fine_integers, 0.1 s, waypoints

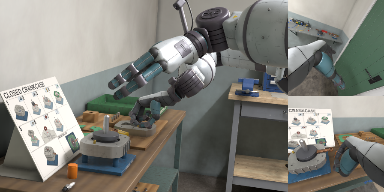R 642 -59 971, 27 41 -87, 88 -48 5, 0, tips 24 46 133, 28 68 135, 9 56 78. L 531 590 1237, 79 5 -61, 9 -100 3, 119, tips 21 14 152, 30 -130 154, 6 -130 154. Base. Camera 272 1553 1380, 21 -96 -17, -97 -23 7
64202,-5928,97082,-24379,-14674,-6712,0,2408,4649,13289,2767,6819,13542,860,5597,7839,53100,59006,123677,-28074,-1446,-13840,11900,2139,1351,15194,2994,-12960,15360,581,-13011,15448,0,0,0

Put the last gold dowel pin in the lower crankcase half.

64376,-5899,97355,-24010,-14156,-7674,81,2430,4902,13181,2772,6436,13393,863,5600,7830,53103,59008,123752,-28066,-1453,-13831,11900,2133,1348,15195,2994,-12955,15362,581,-13005,15450,97,-2,-3
